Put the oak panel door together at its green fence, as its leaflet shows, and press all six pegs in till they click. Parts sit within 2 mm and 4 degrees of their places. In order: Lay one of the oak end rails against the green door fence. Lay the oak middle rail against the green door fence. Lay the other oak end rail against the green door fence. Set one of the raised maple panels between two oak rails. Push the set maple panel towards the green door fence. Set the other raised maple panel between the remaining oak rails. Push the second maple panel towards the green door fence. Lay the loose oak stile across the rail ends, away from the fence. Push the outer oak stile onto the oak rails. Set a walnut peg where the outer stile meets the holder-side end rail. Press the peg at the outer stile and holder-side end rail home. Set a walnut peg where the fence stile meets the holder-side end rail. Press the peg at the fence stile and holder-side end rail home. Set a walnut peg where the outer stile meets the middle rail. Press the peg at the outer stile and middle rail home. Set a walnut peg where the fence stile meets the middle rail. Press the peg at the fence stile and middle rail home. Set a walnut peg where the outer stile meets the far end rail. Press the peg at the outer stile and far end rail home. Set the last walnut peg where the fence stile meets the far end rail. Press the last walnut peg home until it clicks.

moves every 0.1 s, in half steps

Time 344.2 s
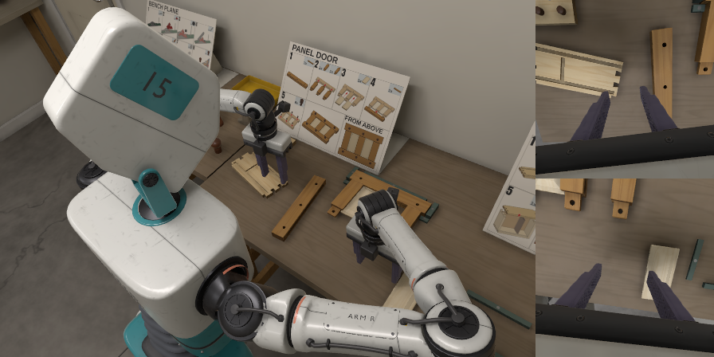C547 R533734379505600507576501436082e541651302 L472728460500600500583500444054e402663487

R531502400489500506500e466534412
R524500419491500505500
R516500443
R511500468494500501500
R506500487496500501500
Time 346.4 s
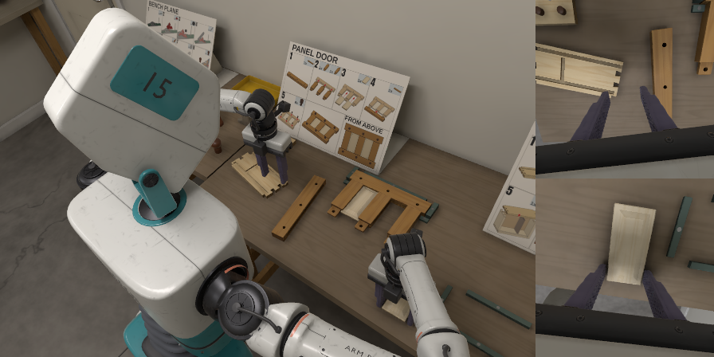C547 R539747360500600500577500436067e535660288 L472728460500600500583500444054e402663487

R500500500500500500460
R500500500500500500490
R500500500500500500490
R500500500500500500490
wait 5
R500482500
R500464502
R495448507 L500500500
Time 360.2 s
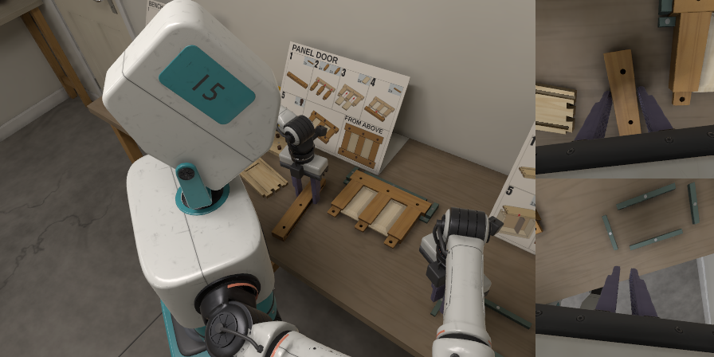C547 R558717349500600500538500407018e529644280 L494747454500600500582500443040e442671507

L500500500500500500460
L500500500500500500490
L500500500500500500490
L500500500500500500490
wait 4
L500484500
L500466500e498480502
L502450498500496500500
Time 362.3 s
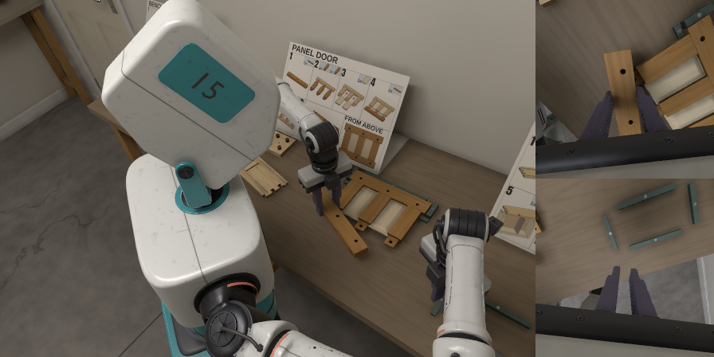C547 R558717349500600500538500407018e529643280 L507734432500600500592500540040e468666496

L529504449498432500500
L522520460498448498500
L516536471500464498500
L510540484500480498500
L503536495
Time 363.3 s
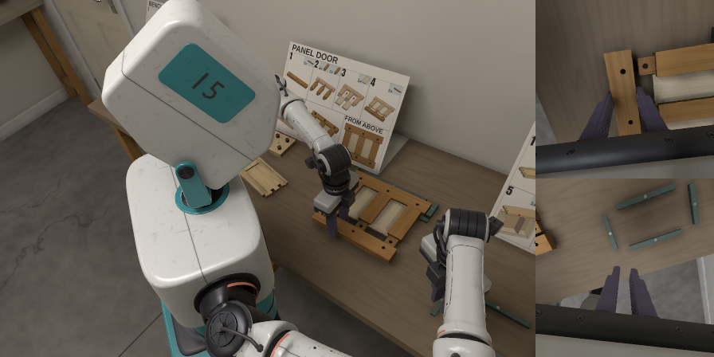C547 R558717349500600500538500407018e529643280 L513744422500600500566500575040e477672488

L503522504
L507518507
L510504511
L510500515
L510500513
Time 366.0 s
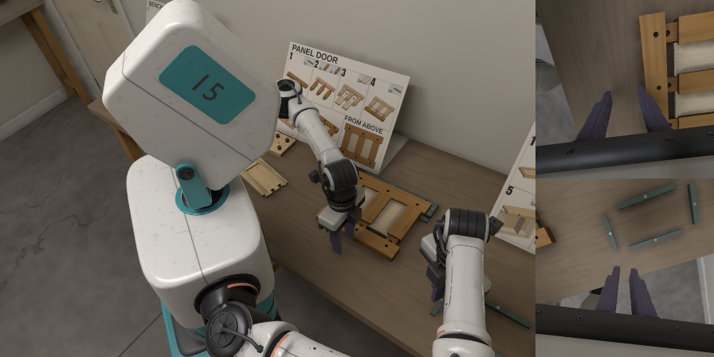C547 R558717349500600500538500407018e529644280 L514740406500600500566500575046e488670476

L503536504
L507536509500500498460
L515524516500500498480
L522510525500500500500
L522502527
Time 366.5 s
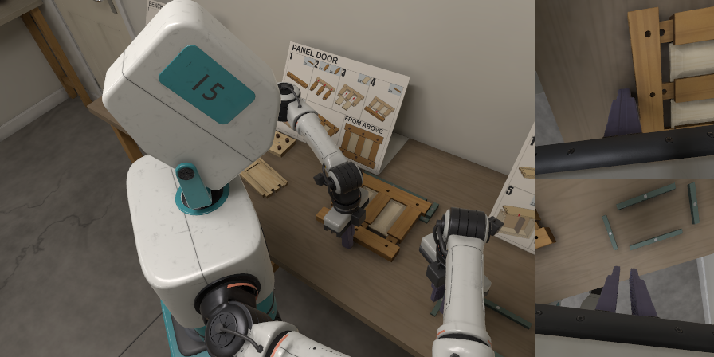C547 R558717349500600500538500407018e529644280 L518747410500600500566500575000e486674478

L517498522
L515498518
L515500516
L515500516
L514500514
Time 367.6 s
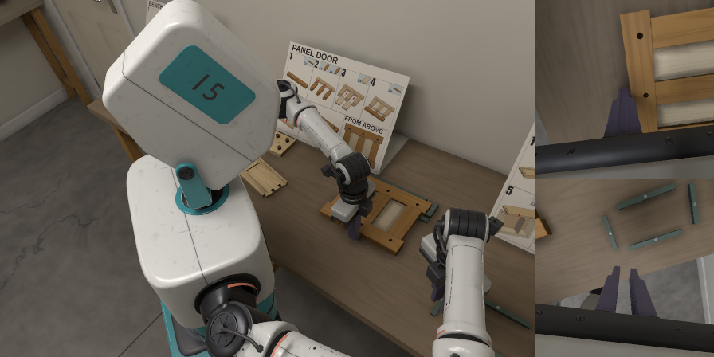C547 R558717349500600500538500407018e529644280 L522745415500600500566500575000e484673480

L493462491
L496450499
L493456517
L484470539500500500528
L474484567
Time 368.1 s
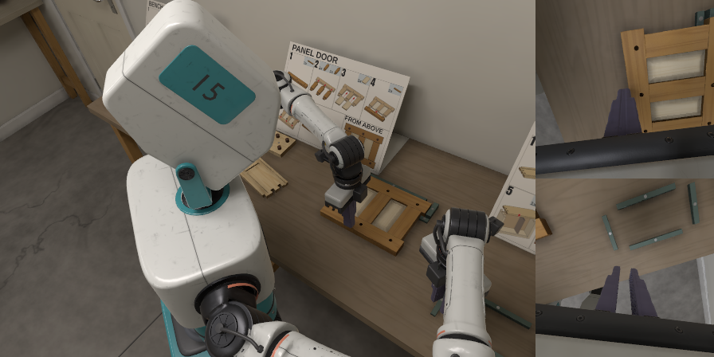C547 R558717349500600500538500407018e529644280 L519735420501600500566500575000e482668484

L465494588
L459498601
L455498606
L456498608e401492557
L456498608e400488548
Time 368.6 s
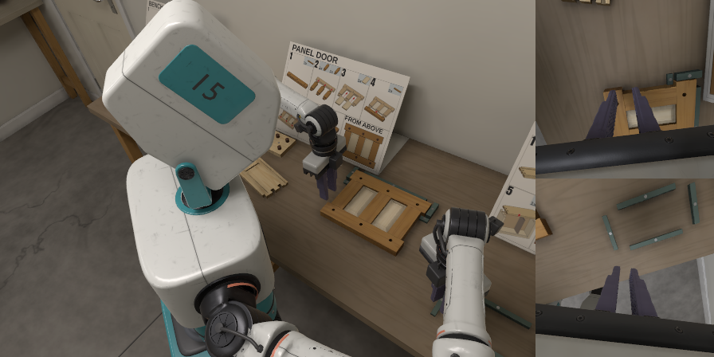C547 R558716349500600501538500407018e529644280 L509734446501600499566500575028e458666502

L458498608
L457498606
L455498606
L456498608
L458498608
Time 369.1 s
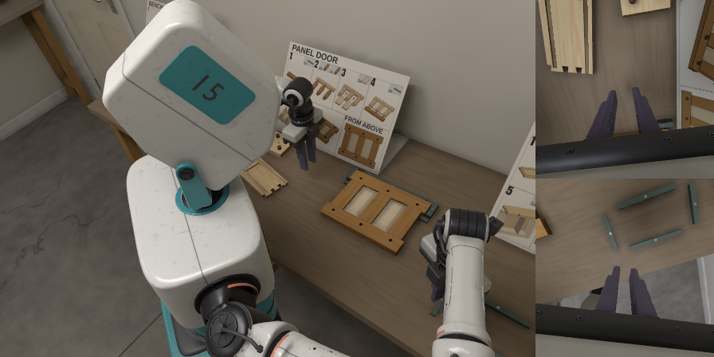C547 R558716349500600500538500407018e529644280 L497734475501600499566500575028e429665510

L458498608
L456498608
L457498606
L460498599
L465500588
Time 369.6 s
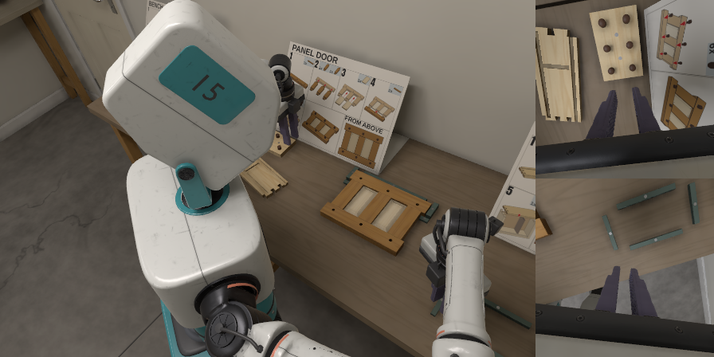C547 R558717349500600500538500407018e529644280 L485733507501600499566500575028e410664508

L473500565
L484498541
L493498519
L497500507
hold
hold
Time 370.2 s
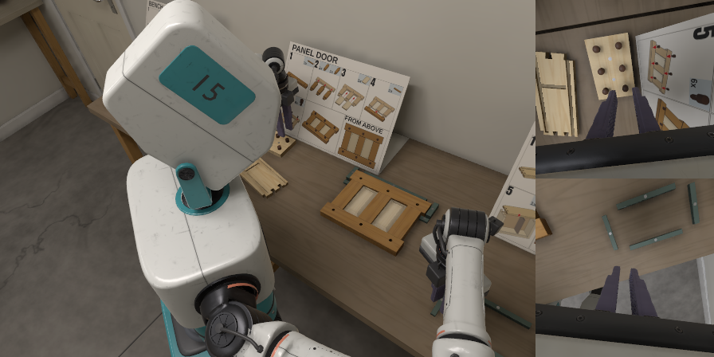C547 R558717349500600500538500407018e529644280 L481733515500600500566500575028e406664508

L502520500
L502542502
L500548502
L500540500
L500524498
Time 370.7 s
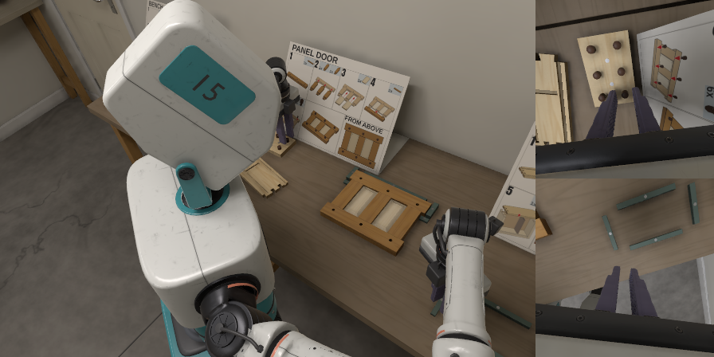C547 R558717349500600500538500407018e529644280 L482742515500600500566500575028e407665508

hold
hold
L500500502500500500472
hold
hold
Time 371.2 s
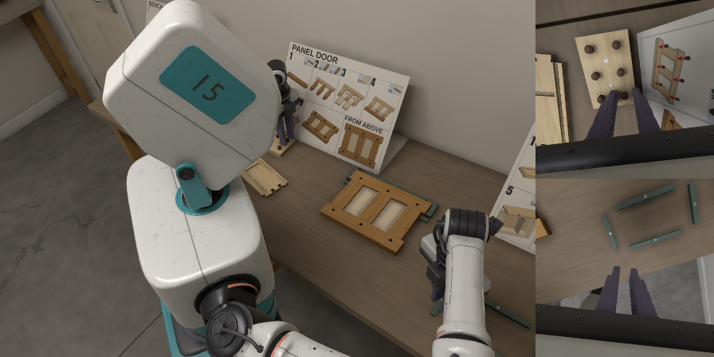C547 R558717349500600500538500407018e529644280 L482743515500600500566500575020e407665508

hold
hold
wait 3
L500482500
L500464498
L503450491
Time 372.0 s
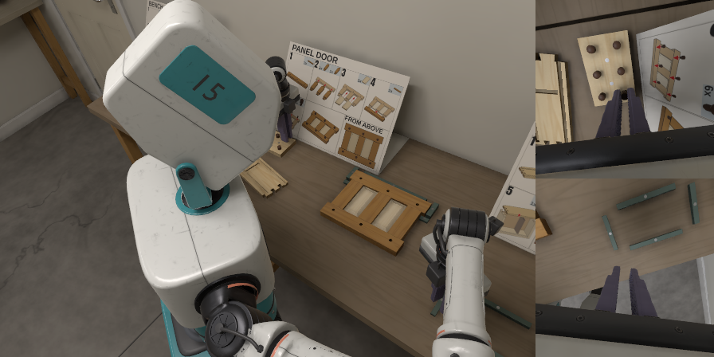C547 R558717349500600500538500407018e529644280 L482739515501600500566500575011e407665508

L507446481
L517462453
L529482425
Re500500500 L538496401e548496509
L542500388
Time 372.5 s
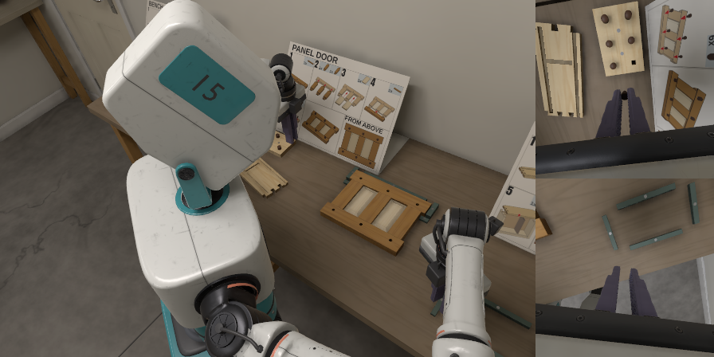C547 R558717349500600500538500407018e529644280 L487731499500600500566500575011e413664509

L545498384
L543502382
L543502382
L545500382e600498491
L545500382
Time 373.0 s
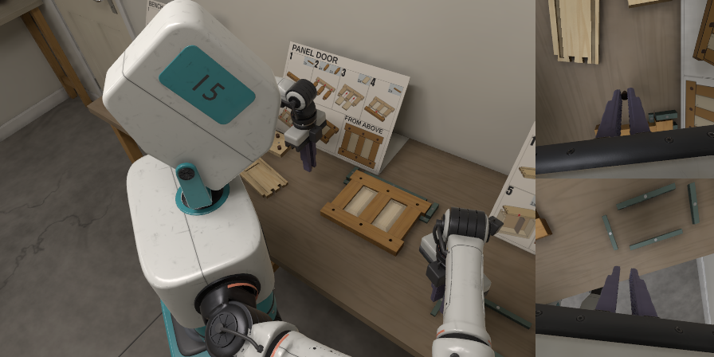C547 R558717349500600500538500407018e529644280 L498731470500600501566500575011e437664509

L543500384
L540500391
L536502404
L526508429
L518512457
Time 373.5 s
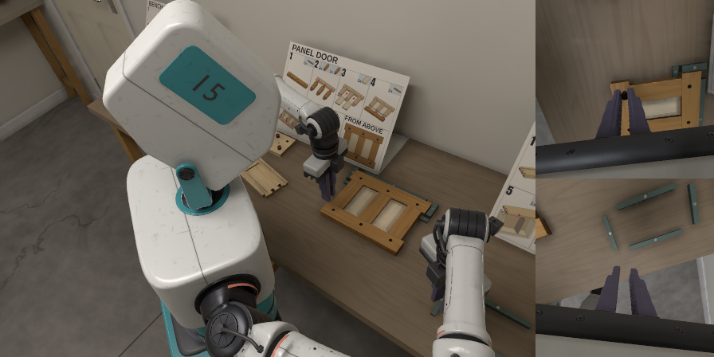C547 R558717349500600500538500407018e529644280 L509732439500600501566500575011e464666499

L507508481
hold
L500500500
hold
hold
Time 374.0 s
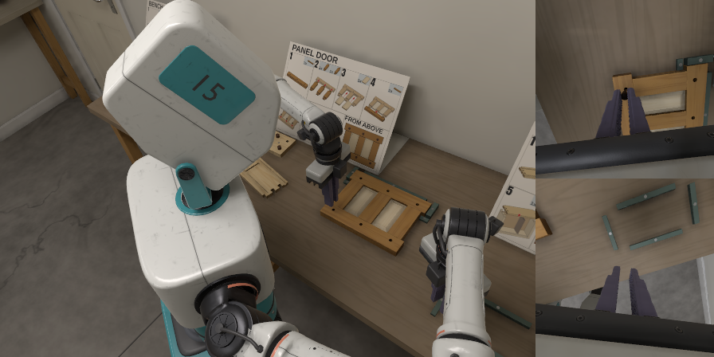C547 R558717349500600500538500407018e529644280 L510733437500600500566500575011e466666498

L502508500
L504516499
L504520499e504502497
L504518501
L502516502
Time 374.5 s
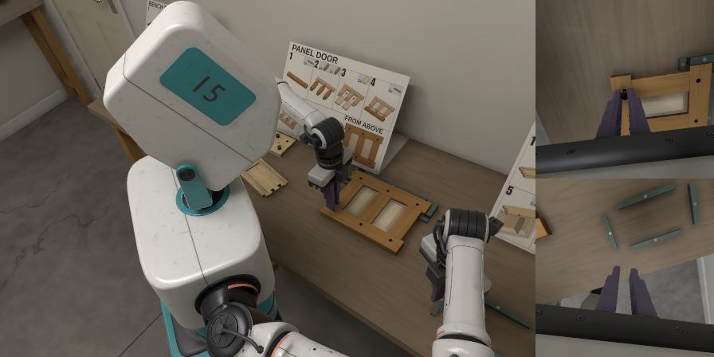C547 R558717349500600500538500407018e529644280 L511737437500600500566500575011e466667497

L500514500
L500514500
L500512500
L500508500
hold
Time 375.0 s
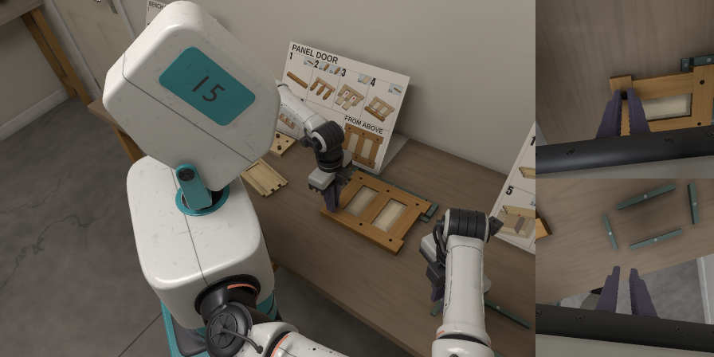C547 R557716349500600500538500407018e529644280 L511740437500600500566500575011e466669497

hold
L500504500500500500511
hold
L500502500
hold
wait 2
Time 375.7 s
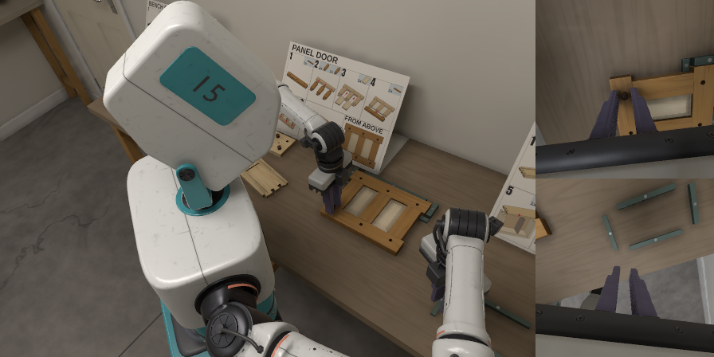C547 R558717349500600500538500407018e529644280 L511740437500600500566500575022e466669497

L500494500
L500484500
L500476500
L500474500
L500482500
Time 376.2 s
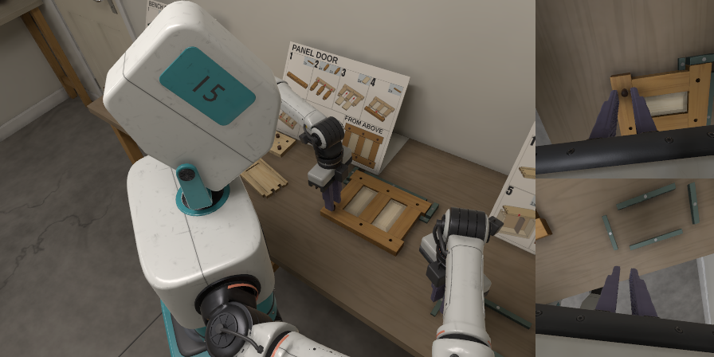C547 R558717349500600500538500407018e529644280 L511736437500600500566500575022e466667497

L500492500
hold
hold
L500500500500500500478
hold
hold
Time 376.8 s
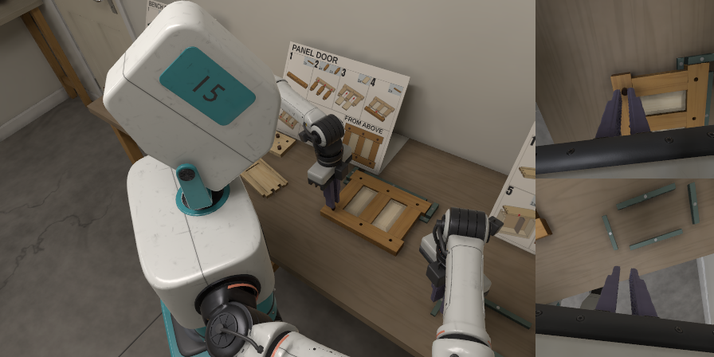C547 R558717349500600500538500407018e529644280 L511735437500600500566500575001e466666497

hold
L500502500
L500514500
L500526500
L500530500
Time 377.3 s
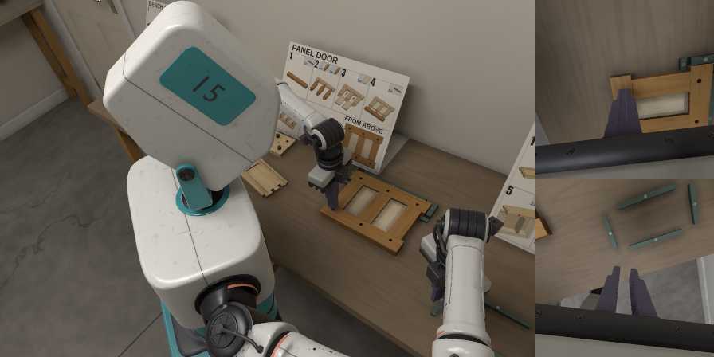C547 R557716349500600500538500407018e529644280 L511738437501600500566500575000e466668497

L500528500
hold
L500516500
hold
hold
L498502502
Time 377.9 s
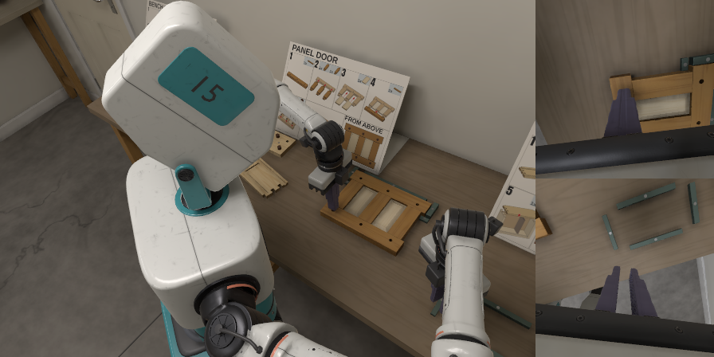C547 R557717349500600500538500407018e529644280 L511739437501600500566500575000e466669497

L497488505500500500528
L491480518500500500500
L481478535
L469488559
L457494579
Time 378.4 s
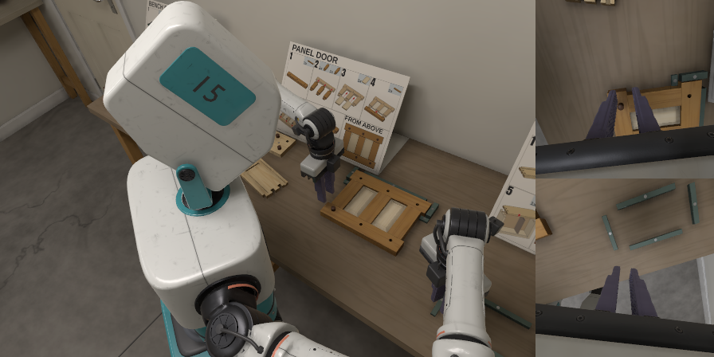C547 R558717349500600500538500407018e529644280 L506735447501600500566500575028e458667502

L451496592e400490537
L448498597e390488533
L448498597
L446498599
L446496599
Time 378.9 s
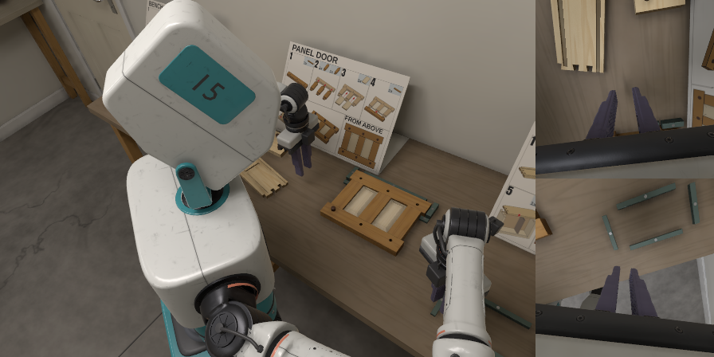C547 R558717349500600500538500407018e529644280 L492734474501600499566500575028e428665510

L446496599
L448496599
L448498599
L453498590
L459498579
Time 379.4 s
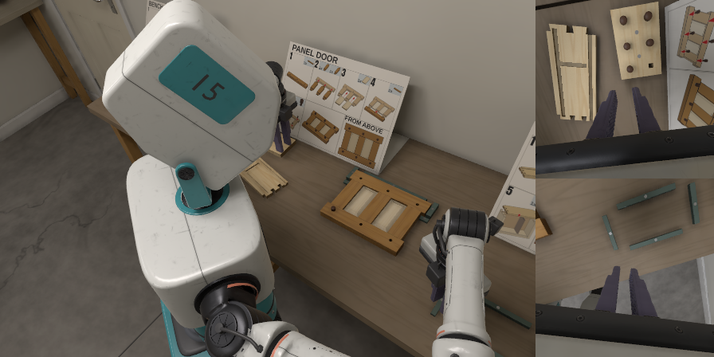C547 R557716349500600500538500407018e529644280 L478734500501600499566500575028e404664507

L470498557
L479498538
L491500518
L497500505
hold
hold
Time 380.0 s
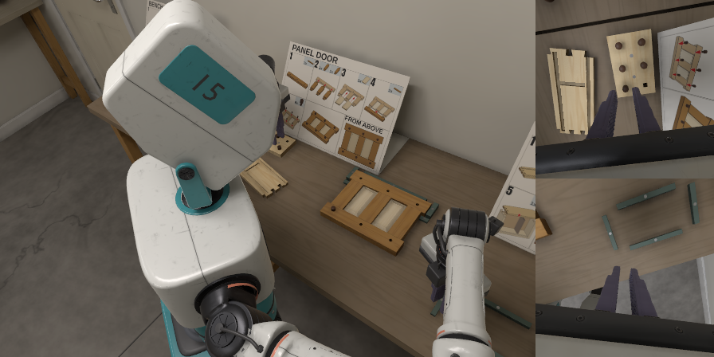C547 R558717349500600500538500407018e529644280 L474733507500600500566500575028e399663506

L502520502
L504542501
L502548500
L500540500
L500522500
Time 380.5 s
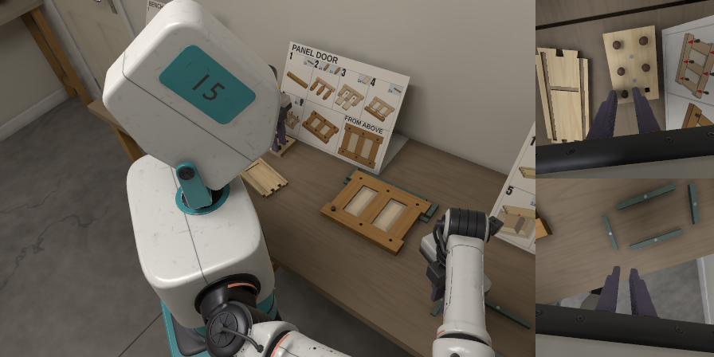C547 R558717349500600500538500407018e529644280 L475742507500600500566500575028e400664506

hold
hold
L500500500500500500472
hold
hold
hold
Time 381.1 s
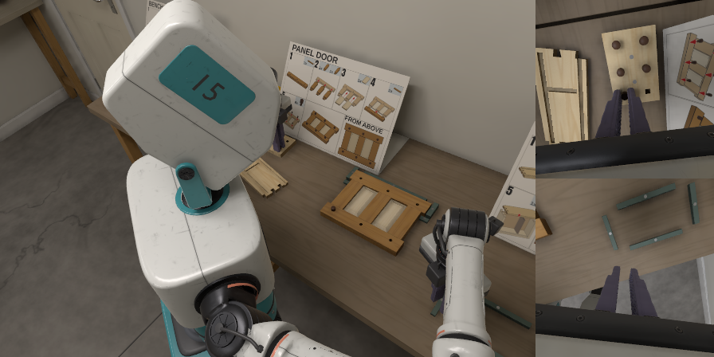C547 R558717349500600500538500407018e529644280 L475743507500600500566500575012e400664506

hold
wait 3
L500484500
L500468498
L504454497
L511448492
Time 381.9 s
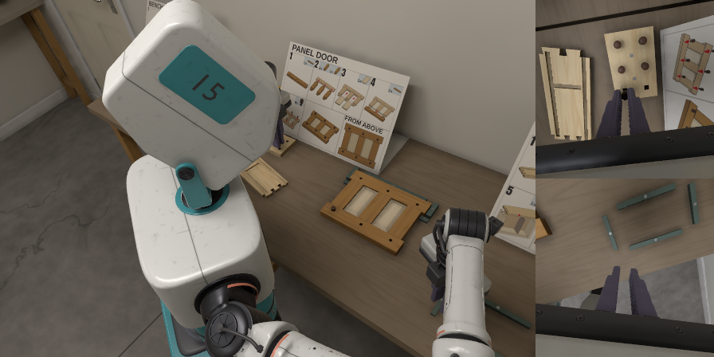C547 R558717349500600500538500407018e529644280 L475738507500600500566500575011e400664506

L531460479
L551478464
L571494449
Re500500500 L586498438e597500516
L593500433e607496510
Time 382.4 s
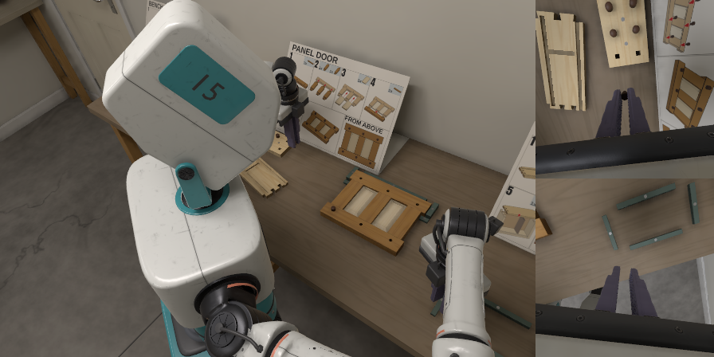C547 R557717349500600500538500407018e529644280 L490731496499600500566500575011e417664509

L595498433e608498502
L593502431e608502492
L593500431e609500484
L593500431
L591500434
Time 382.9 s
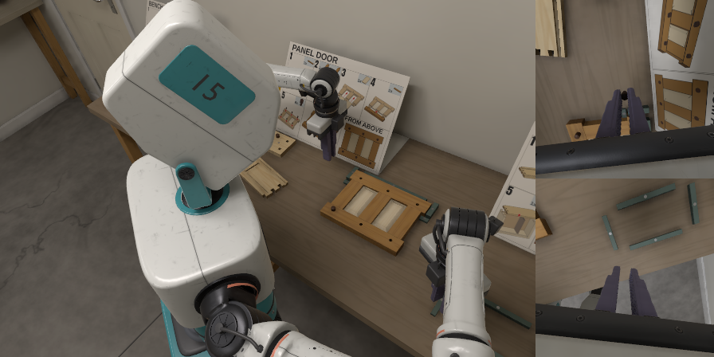C547 R558716349500600500538500407018e529644280 L516731477499600500566500575011e447664506

L586502438
L575502446
L553508462
L531512479
L513508492
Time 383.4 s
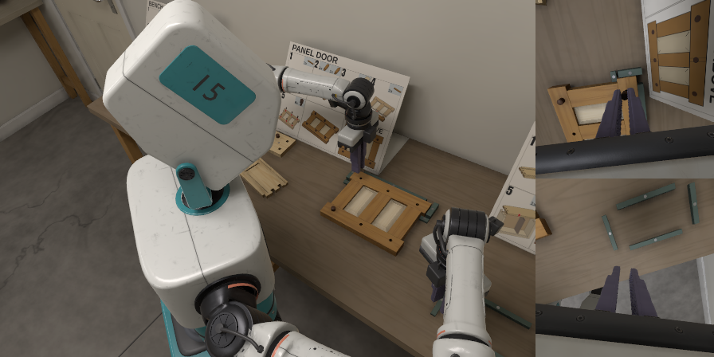C547 R558717349500600500538500407018e529644280 L533733464500600500566500575011e466665497

L504502497
hold
hold
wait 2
L500508500
L502516500
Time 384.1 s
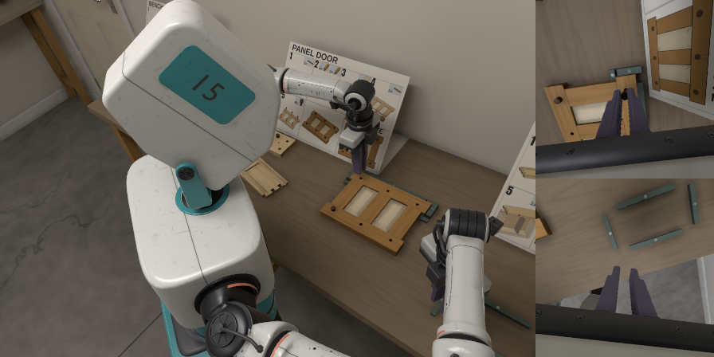C547 R557717349500600500538500407018e529644280 L534734464500600500566500575011e466666497

L504520499
L506518499
L504516499
L500516500
L500514500
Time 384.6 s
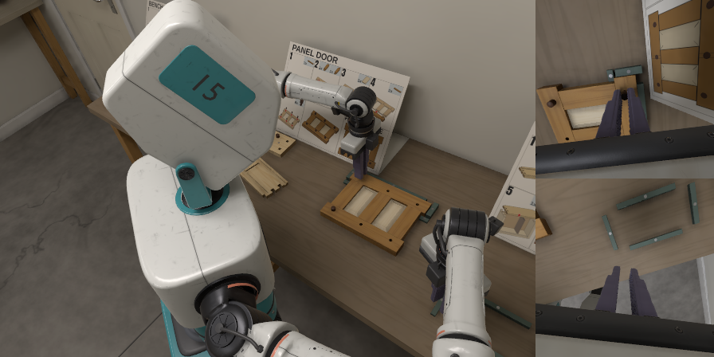C547 R558717349500600500538500407018e529644280 L535739464500600500566500575011e467668497

L500512500
hold
L500506502
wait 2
L500506500500500500511
hold
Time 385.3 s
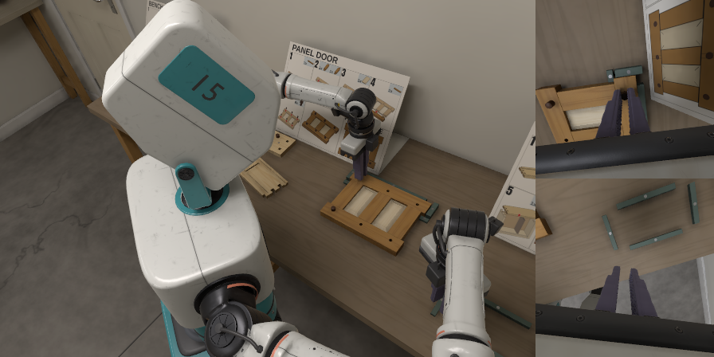C547 R557717349500600500538500407018e529644280 L535740464500600500566500575011e467668497

hold
hold
hold
hold
L500494500
L500484500
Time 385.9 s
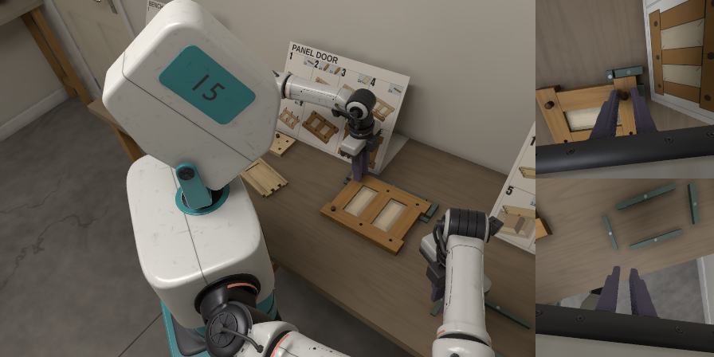C547 R558717349500600500538500407018e529644280 L535740464500600500566500575022e467669497

L500476500
L500474500
L502480500
hold
L500498500
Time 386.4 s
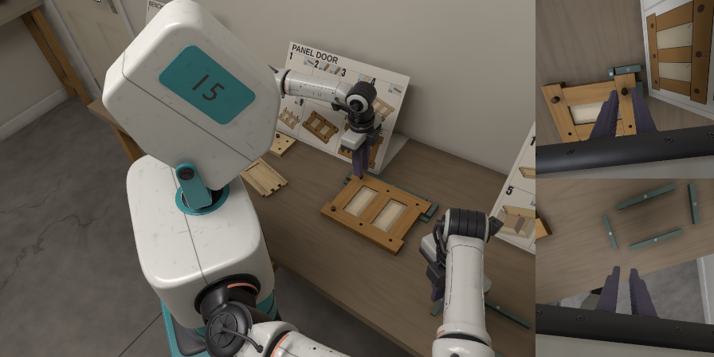C547 R558717349500600500538500407018e529644280 L535735463500600500566500575022e467666497

L500500500500500500478
hold
hold
hold
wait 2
L500502500
